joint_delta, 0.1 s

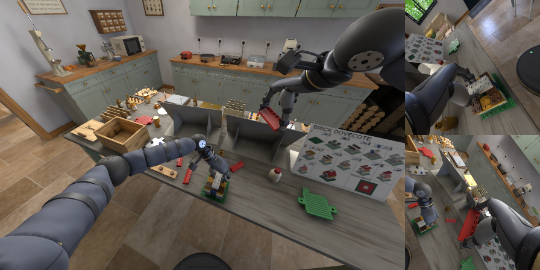R joints 123 60 -90 123 89 -83 56, 459 -204 482, 0 0 -100, 99 14 0, 91, tips 15 -7 124, 23 99 126, 6 98 126, -10 43 55, -22 42 50. L joints 62 13 -82 75 95 -62 -60, 470 -75 111, 0 0 -100, 37 93 0, 25, tips 15 -27 124, 23 -67 125, 6 -67 125, -10 -43 56, -22 -42 51. Torso joints 796. Base. Head 0 43. Camera 133 0 712, 73 0 -68, 0 -100 0

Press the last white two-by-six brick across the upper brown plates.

R500500500500500500500485t500537501i499483503m501478499r500499500l501500500 L495501502493506496491485t503467488i498518494m499515493r500501500l501500501 E501500
